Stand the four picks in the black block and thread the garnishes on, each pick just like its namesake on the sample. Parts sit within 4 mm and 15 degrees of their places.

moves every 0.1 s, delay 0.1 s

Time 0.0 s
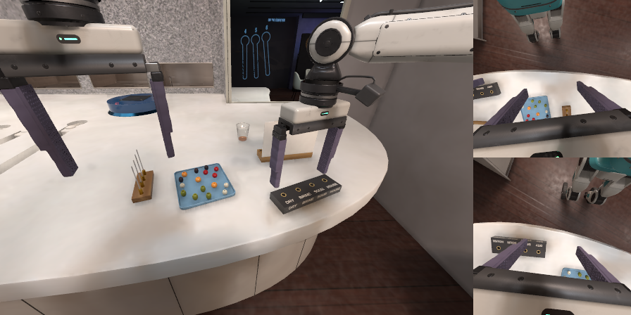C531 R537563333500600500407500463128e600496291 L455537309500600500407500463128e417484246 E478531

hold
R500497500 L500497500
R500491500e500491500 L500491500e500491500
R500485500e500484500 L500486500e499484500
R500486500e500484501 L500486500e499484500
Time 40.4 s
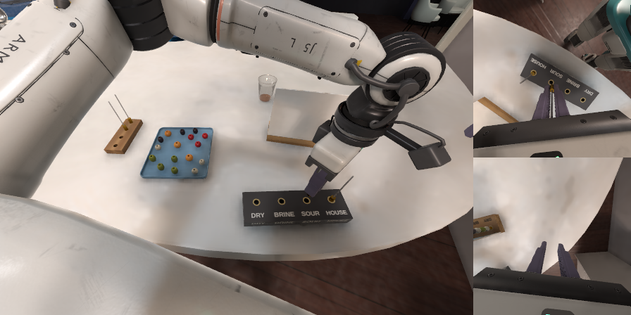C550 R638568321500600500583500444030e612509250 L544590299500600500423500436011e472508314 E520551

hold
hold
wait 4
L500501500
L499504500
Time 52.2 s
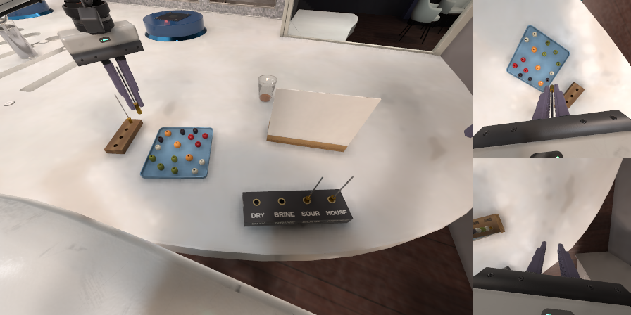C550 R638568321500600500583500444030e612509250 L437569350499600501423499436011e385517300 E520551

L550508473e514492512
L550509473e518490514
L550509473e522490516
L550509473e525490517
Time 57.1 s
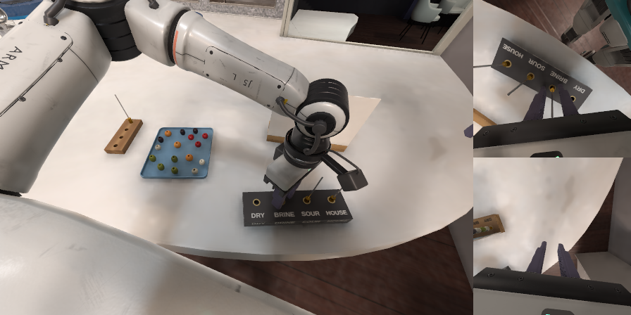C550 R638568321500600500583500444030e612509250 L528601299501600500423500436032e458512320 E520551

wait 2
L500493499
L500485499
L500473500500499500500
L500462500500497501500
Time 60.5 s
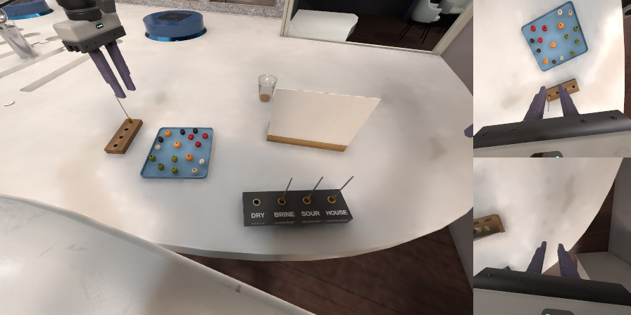C550 R638568321500600500583500444030e612509250 L415568372501600500471500404032e389517304 E520551

L463503525501495501500
L471505521501496501500
L482508514
L491508507501499501500
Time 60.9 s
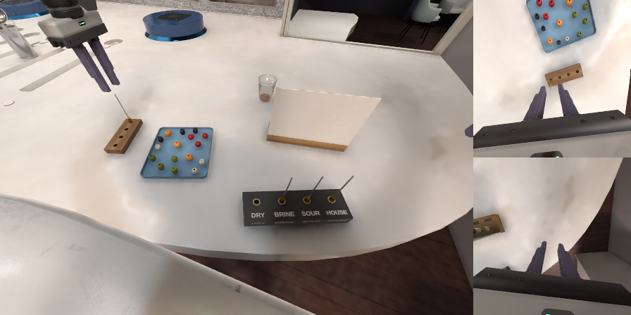C550 R638568321500600500583500444030e612509250 L402570381501600499477499403032e394516307 E520551

L497504503
hold
L501500501
hold
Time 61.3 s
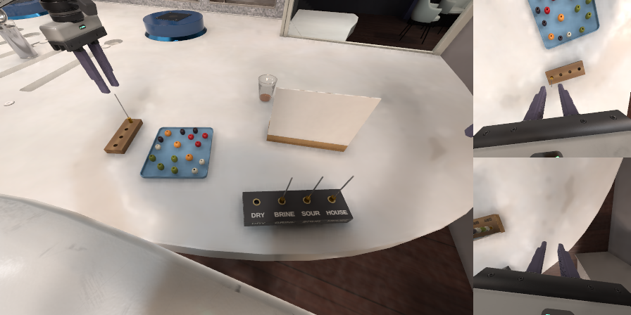C550 R638568321500600500583500444030e612509250 L401571381500600500477500403032e394517308 E520551

hold
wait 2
L501507500
L501515501
L500527501
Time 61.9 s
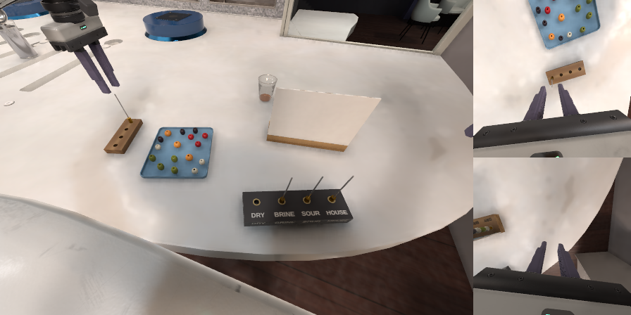C550 R638568321500600500583500444030e612509250 L401573381500600500477500403032e393518308 E520551

L500537501
L500543500
L500543500
L500537500
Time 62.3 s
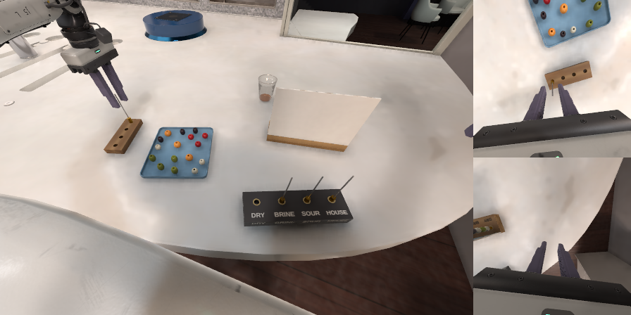C550 R638568321500600500583500444030e612509250 L402589382500600500477500403032e391524307 E520551

L500529500
L500520500
L500513500
L500506500
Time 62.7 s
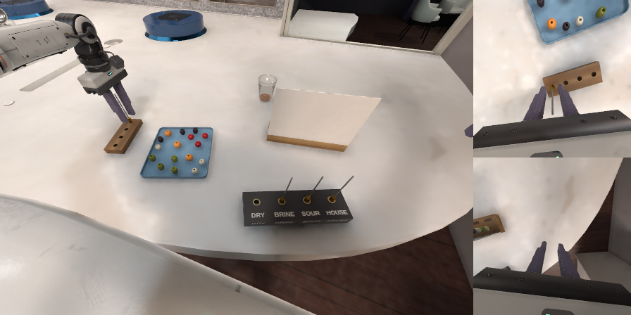C550 R638568321500600500583500444030e612509250 L401601382500600500477500403032e391528307 E520551

hold
hold
L500500500500500500468
hold
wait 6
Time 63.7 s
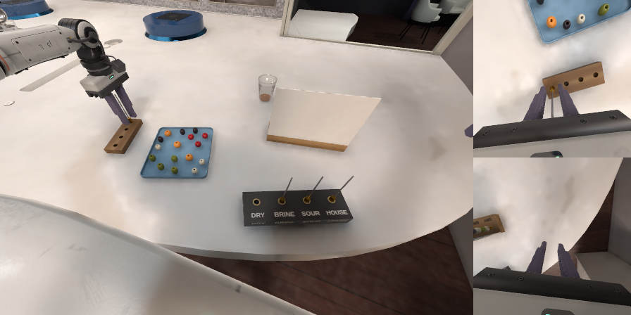C550 R638568321500600500583500444030e612509250 L401602382500600500477500403031e391528307 E520551

hold
hold
hold
hold
L500493500
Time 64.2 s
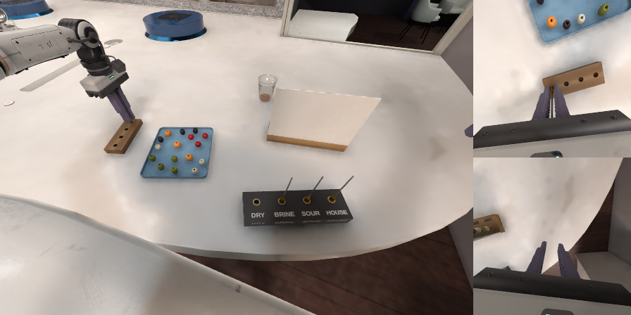C550 R638568321500600500583500444030e612509250 L401602382500600500477500403011e391528307 E520551

L500486500
L502477499e500490499
L505472496e499488499
L517474488e494488493
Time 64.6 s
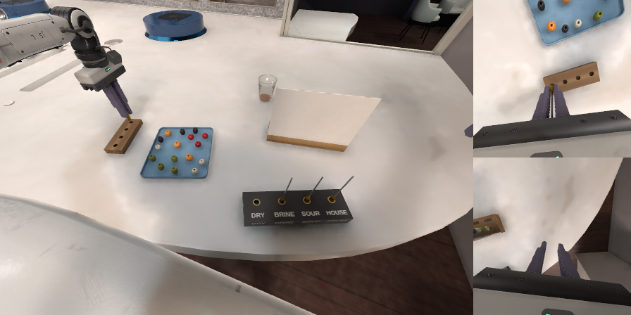C550 R638568321500600500583500444030e612509250 L403593381500600500477500403011e390524307 E520551

L528482479e489494489
L537489472e488499489
L542495469e491498491
L545498468
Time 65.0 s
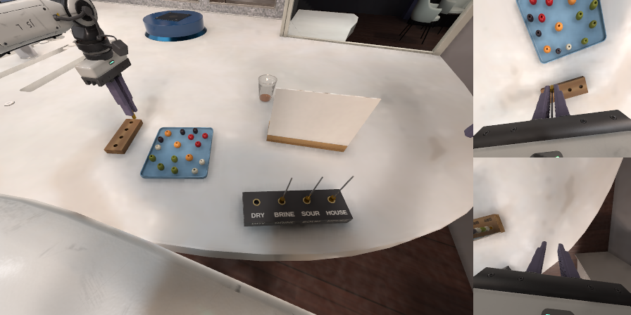C550 R638568321500600500583500444030e612509250 L417588370499600501477501403011e385523302 E520551

L545499467
L545499467
L545499467
L546498467
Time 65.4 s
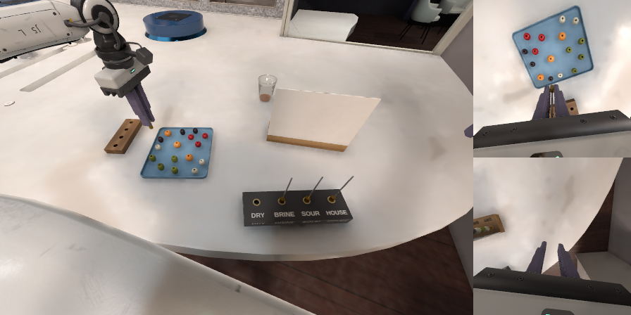C550 R638568321500600500583500444030e612509250 L436587356499600501477501403011e385522301 E520551

L546499467
L545499467e512492510
L545499467e516489512
L545498467499500499500e519489514
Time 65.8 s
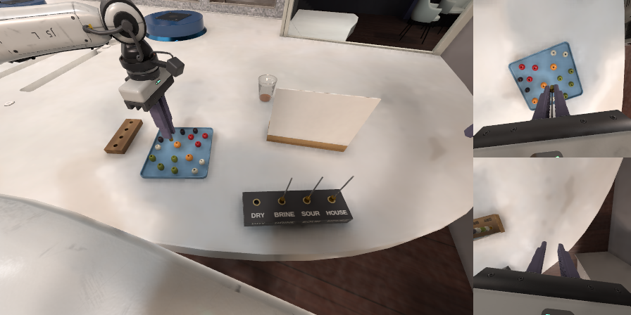C550 R638568321500600500583500444030e612509250 L456586341499600501477501403011e390519305 E520551

L545498468e523489516
L545499468499500499500e528488517
L545499467
L545498467
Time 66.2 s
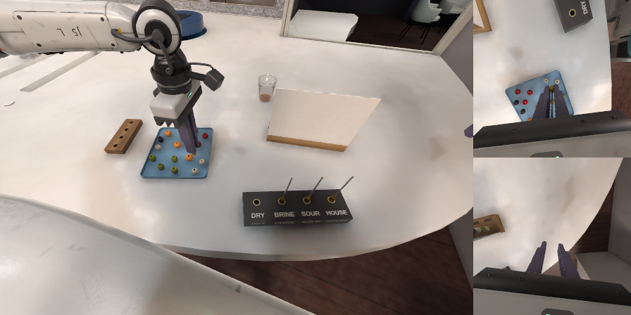C550 R638568321500600500583500444030e612509250 L475586327499600500478500403011e402513312 E520551

L545498468
L545498468e542487514
L544499468e544486511
L544499468
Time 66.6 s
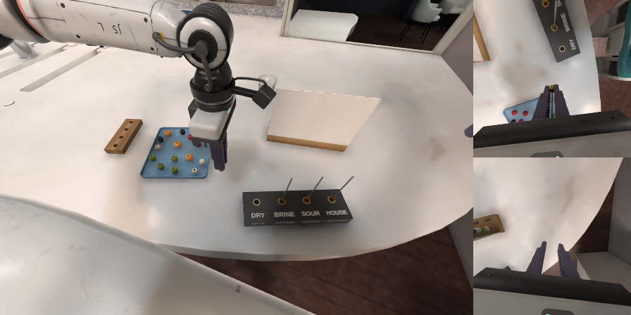C550 R638568321500600500583500444030e612509250 L495585312499600500477500403011e421508319 E520551

L543501469
L536506473
L528511480
L517513488
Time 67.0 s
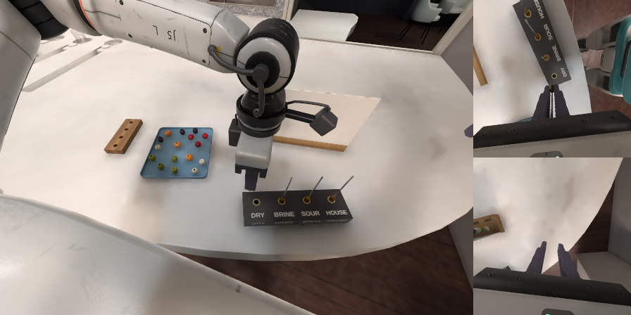C550 R638568321500600500583500444030e612509250 L510587300499600500477500403011e439506321 E520551

L507511495
L501506499
hold
L500500500
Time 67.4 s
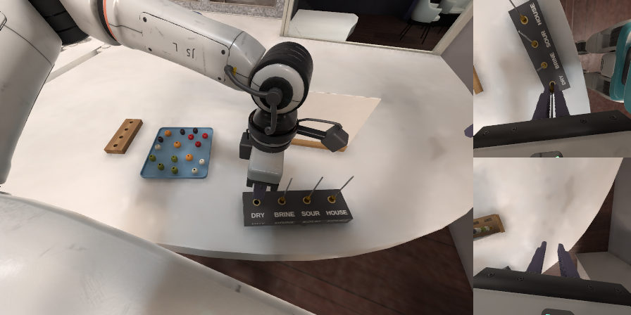C550 R638568321500600500583500444030e612509250 L512590299500600500477500403011e442508321 E520551

hold
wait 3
L500501500
L500504500
L500506500
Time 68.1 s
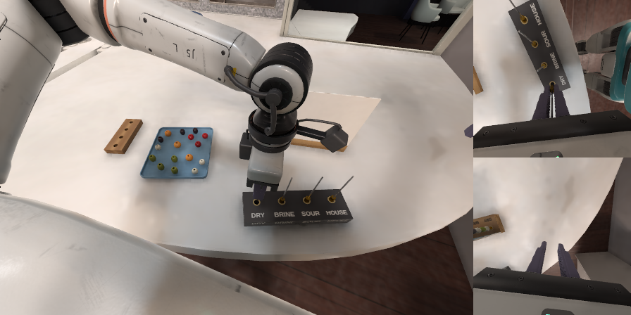C550 R638568321500600500583500444030e612509250 L512591299500600500477500403011e442508321 E520551

L500506500
L500505500
L500505500
L500506499
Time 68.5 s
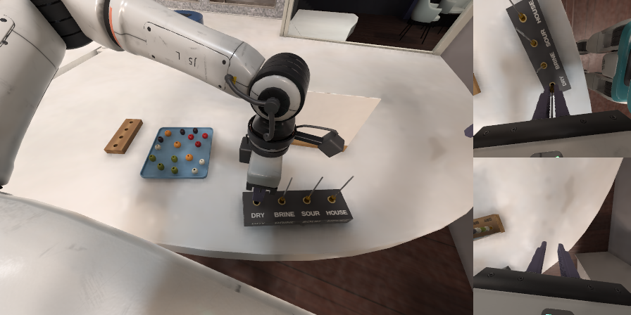C550 R638568321500600500583500444030e612509250 L512594299500600500477500403011e442509322 E520551

L500506499
L500506500
L500505500e501499500
L500505500
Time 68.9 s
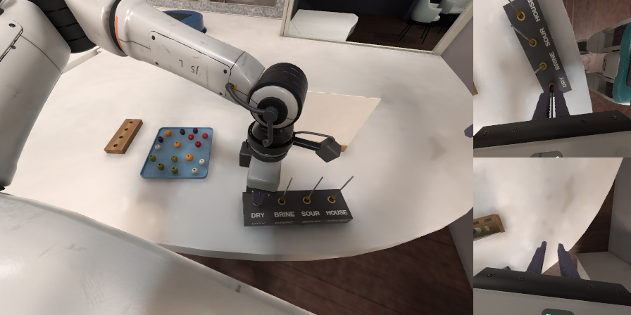C550 R638568321500600500583500444030e612509250 L512596299500600500477500403011e443510322 E520551

L500505500
L500506500
L500506500
L500506500
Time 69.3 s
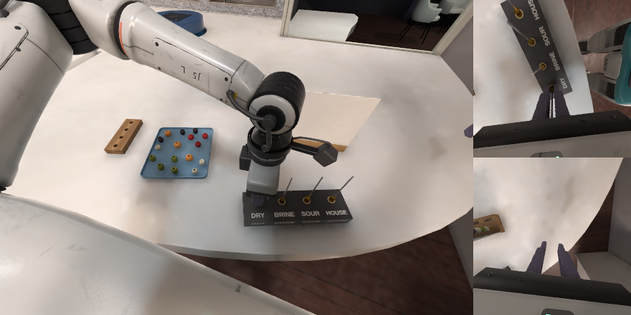C550 R638568321500600500583500444030e612509250 L512599299500600500477500403011e444511322 E520551

L500505500
L500505500
hold
hold
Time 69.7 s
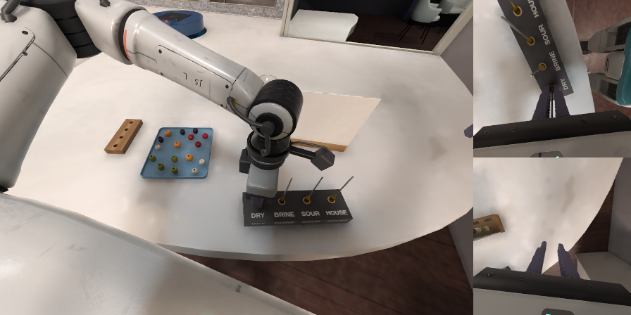C550 R638569321500600500583500444030e612509250 L512601299500600500477500403011e444512322 E520551

hold
L500500500500500500521
hold
hold
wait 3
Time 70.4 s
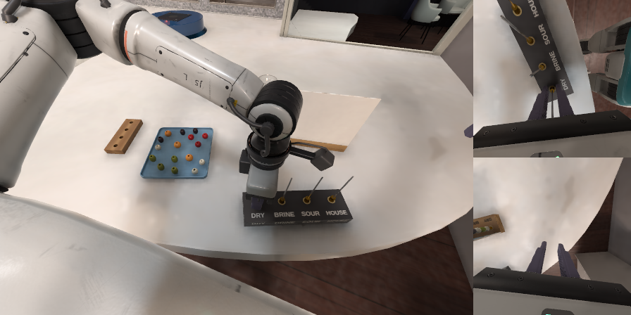C550 R638568321500600500583500444030e612509250 L512601299500600500477500403032e444512323 E520551

hold
hold
L500494500
L500486500
L500475500500504500500
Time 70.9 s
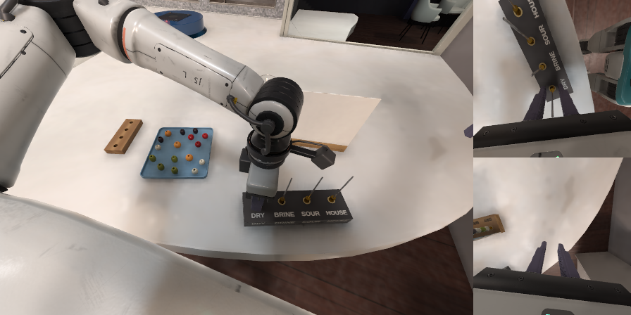C550 R638569321500600500583500444030e612509250 L512598299500600500477500403032e443511322 E520551

L500466500500509500500
L500461500500513500500
L500459500500516500500
L500460501500517500500e495484493
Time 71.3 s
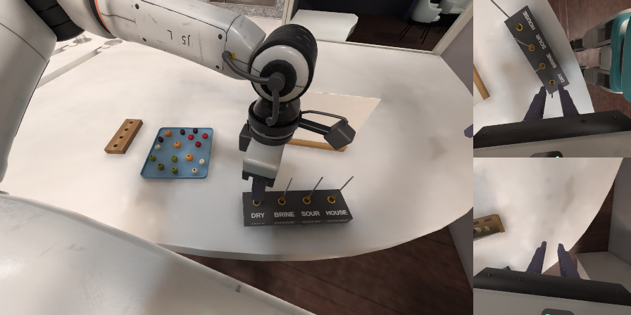C550 R638568321500600500583500444030e612509250 L512582299501600500460500408032e440505320 E520551

L497462502500517501500
L490471506500516501500
L481482511500515500500
L472496516500515500500
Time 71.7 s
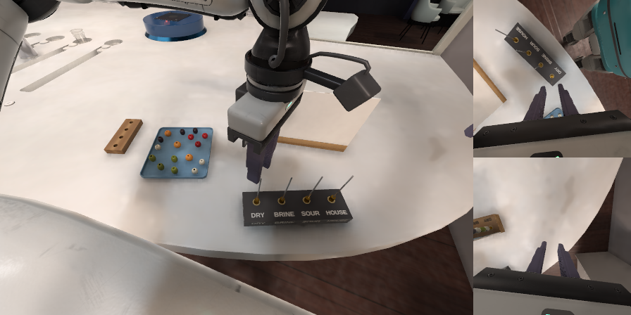C550 R637568321500600500583500444030e612509250 L508569301501600500439500421032e434501318 E520551

L467506520500517501500
L467513521500518501500
L467517520500518501500
L468520519500518500500e466517495
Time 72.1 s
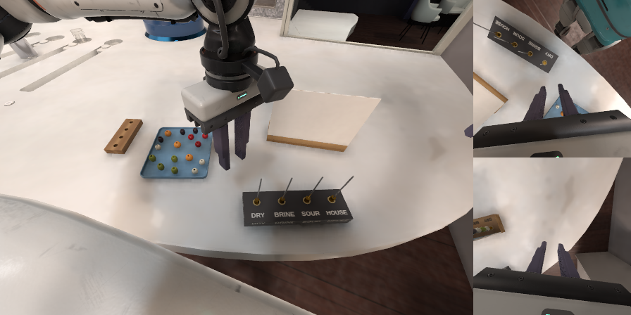C550 R638568321500600500583500444030e612509250 L494574310500600500420500440032e419509319 E520551

L469521519500518500500
L469521519500518500500
L469521519501518501500
L469522518501518501500
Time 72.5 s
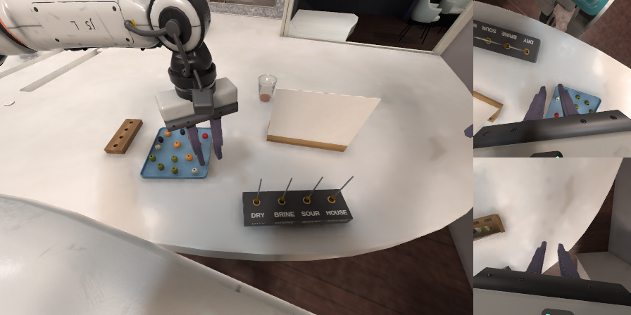C550 R638568321500600500583500444030e612509250 L480583319501600500407500464032e405518315 E520551

L470522518500517501500
L474522517500516500500
L478521513500514500500
L486516508501510501500
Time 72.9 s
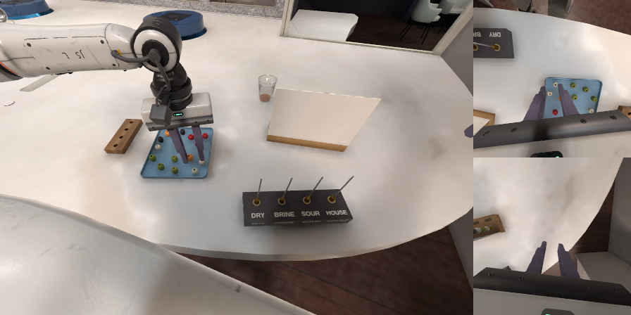C550 R638568321500600500583500444030e612509250 L469593326500600499401500487032e395525310 E520551

L494511504501505500500
hold
L499502500
L500500500
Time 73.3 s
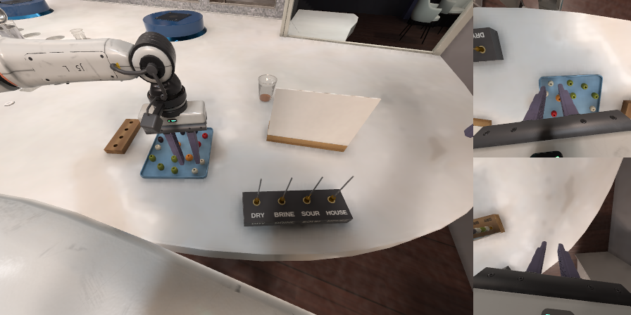C550 R638568321500600500583500444030e612509250 L467596327501600500400501491032e394526309 E520551

hold
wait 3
L501504500500502501500
L502509499500504501500
L503515499500505500500e505501503
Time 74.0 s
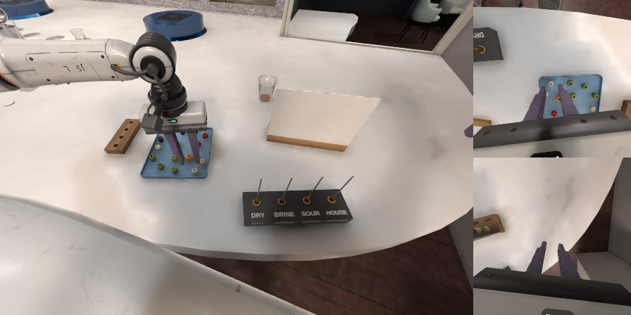C550 R638568321500600500583500444030e612509250 L467597327500600500400500493032e395527310 E520551

L503519499500506500500
L502519499
L501518500
L500513500
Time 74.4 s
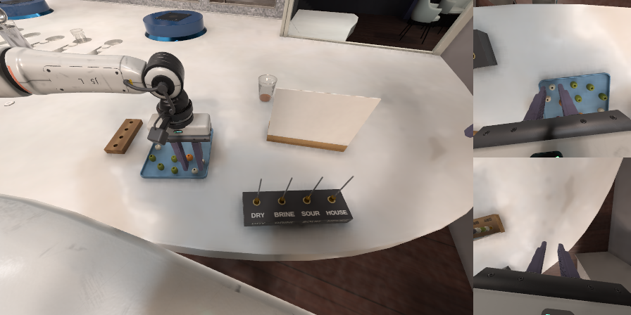C550 R638568321500600500583500444030e612509250 L468604326499600500400499500032e396528311 E520551

L499509500
hold
L500501500
hold
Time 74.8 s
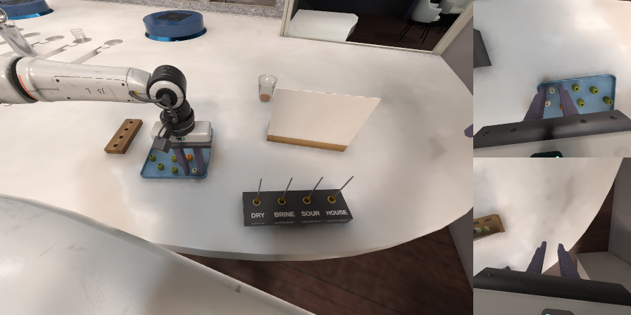C550 R638568321500600500583500444030e612509250 L468608326500600500400500499032e396529311 E520551

hold
L500500500500500500481
hold
hold
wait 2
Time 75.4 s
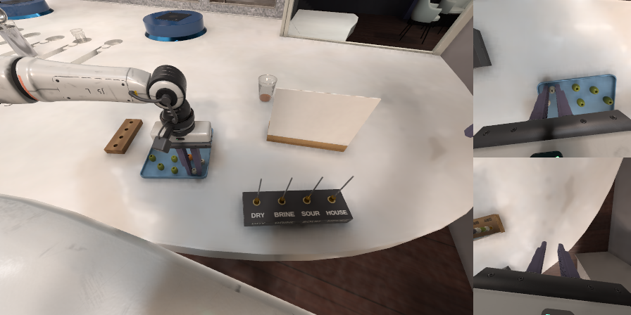C550 R638568321500600500583500444030e612509250 L468608326499600500400499499017e396529311 E520551

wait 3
L500493500
L501485500
L503475498
L508467495
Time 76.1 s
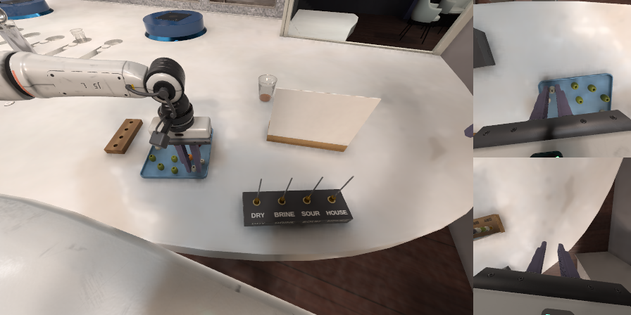C550 R638568321500600500583500444030e612509250 L469602326500600500400500499017e396527311 E520551

L519462489
L529462483e526479513
L536465479e531475514
L538468477
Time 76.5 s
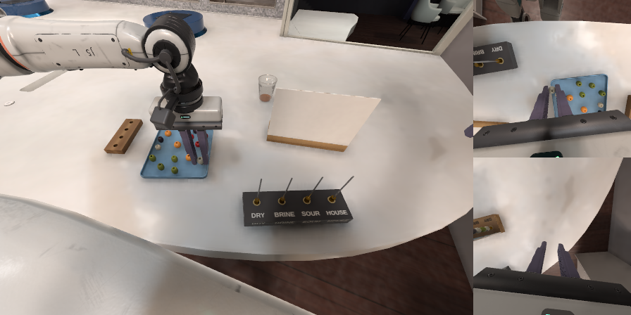C550 R638568321500600500583500444030e612509250 L480585319499600501400499499017e405518316 E520551

L539469477
L540470476499500499500
L540472476
L540476476
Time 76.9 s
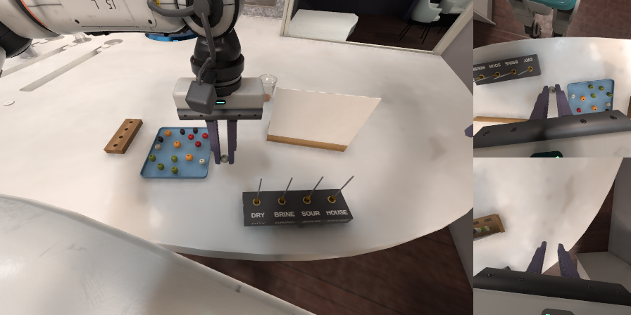C550 R638568321500600500583500444030e612509250 L497572309499600500400499499017e423509320 E520551

L537482478e539482501
L531489481e532486499
L522494487e522493499
L513497492e513496499
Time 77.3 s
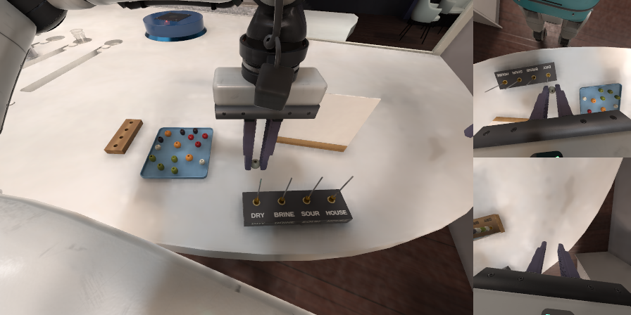C550 R638568321500600500583500444030e612509250 L510567300499600500400499499017e438504320 E520551

L506498497
hold
hold
hold
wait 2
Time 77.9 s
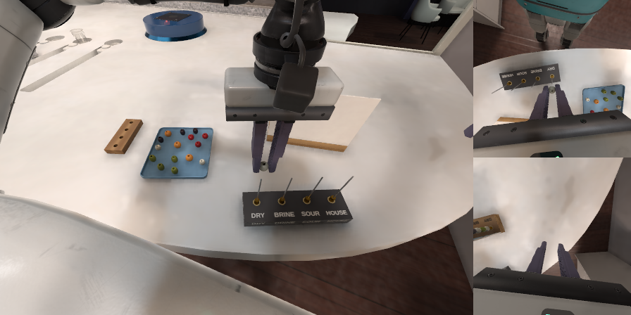C550 R638569321500600500583500444030e612509250 L512566300500600500400500499017e440503319 E520551

hold
L500506499
L500513498
L500517498
L500517498
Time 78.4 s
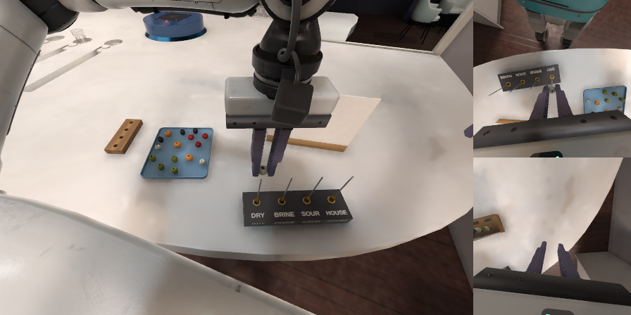C550 R638569321500600500583500444030e612509250 L512571299500600500400500499017e440505320 E520551

L499515499
L500514499
L500520500
L500526500
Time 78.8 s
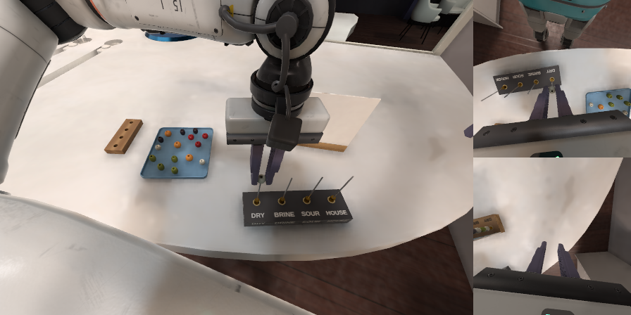C550 R638568321500600500583500444030e612509250 L512578299500600500400500499017e440509322 E520551

L500531500
L500532500
L500530500e502511503
L500526500
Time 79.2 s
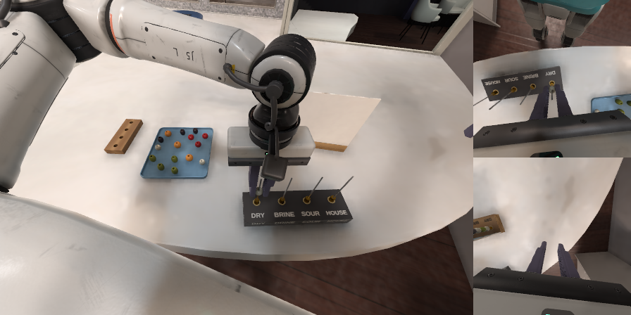C550 R638569321500600500583500444030e612509250 L512592299500600500400500499017e442515323 E520551

L500518500
L500512500
L500506500
hold
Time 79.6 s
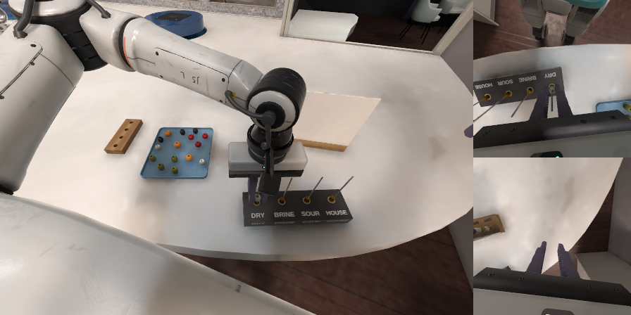C550 R638568321500600500583500444030e612509250 L512598299500600500400500499017e442518324 E520551

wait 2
L500499500500500500512
hold
L500500500
hold
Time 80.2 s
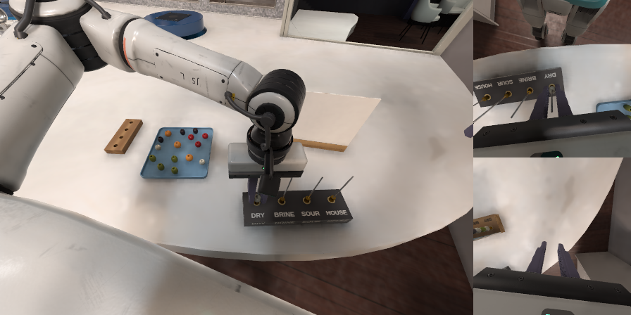C550 R638568321500600500583500444030e612509250 L512598299500600500400500499019e442518324 E520551

hold
hold
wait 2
L500494500
L500486500
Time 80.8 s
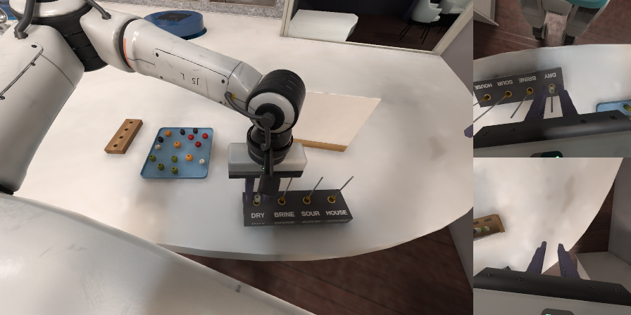C550 R638568321500600500583500444030e612509250 L512597298500600500400500499029e442517324 E520551

L500474500500498500500
L500464500500495500500
L500457500500493500500
L499455501500491500500
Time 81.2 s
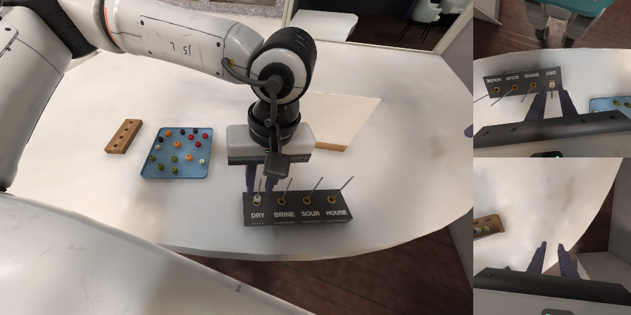C550 R638568321500600500583500444030e612509250 L512582299500600500400500493029e440510322 E520551

L496461503500492500500e493479492
L491471506500493500500
L479485513500492501500
L468498520500491500500
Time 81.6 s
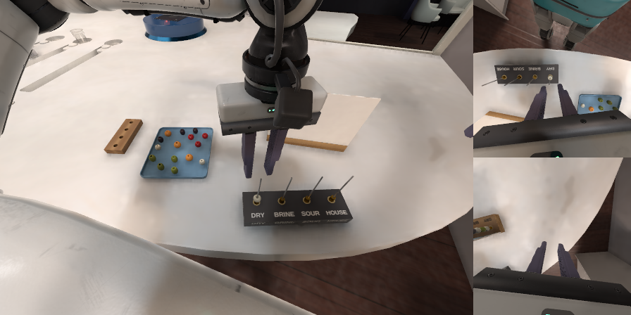C550 R637568321500600500583500444030e612509250 L507569302500600500402500481029e434504320 E520551

L461508525500491500500
L459514526500490500500
L459518526500489501500e458515492
L459519526500489501500e459515489
